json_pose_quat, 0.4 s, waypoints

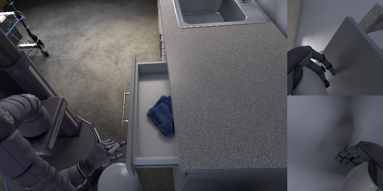R 376 -57 1156, 29 95 -9, 86 -30 -41, 114, tips 15 -24 137, 21 109 141, 4 109 141, -13 110 136, -28 111 118. L 200 596 770, -49 67 -56, 33 -45 -83, 44, tips 15 0 139, 13 -84 140, 7 -35 80, -9 -32 70, -22 -32 63. Camera 465 734 1489, -61 -6 -79, 0 100 -7
{"right": {"position": [0.376, -0.057, 1.156], "rotation": [0.507, -0.671, -0.306, -0.446], "gripper": 0.114, "thumb": [0.015, -0.024, 0.137], "index": [0.021, 0.109, 0.141], "middle": [0.004, 0.109, 0.141], "ring": [-0.013, 0.110, 0.136], "little": [-0.028, 0.111, 0.118]}, "left": {"position": [0.200, 0.596, 0.770], "rotation": [0.447, -0.839, -0.275, 0.146], "gripper": 0.044, "thumb": [0.015, 0.000, 0.139], "index": [0.013, -0.084, 0.140], "middle": [0.007, -0.035, 0.080], "ring": [-0.009, -0.032, 0.070], "little": [-0.022, -0.032, 0.063]}}

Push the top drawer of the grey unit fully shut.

{"left": {"position": [0.201, 0.712, 0.770], "rotation": [0.466, -0.861, -0.180, 0.097], "gripper": 0.045, "index": [0.017, -0.086, 0.140], "ring": [-0.009, -0.033, 0.070], "little": [-0.022, -0.032, 0.062]}}
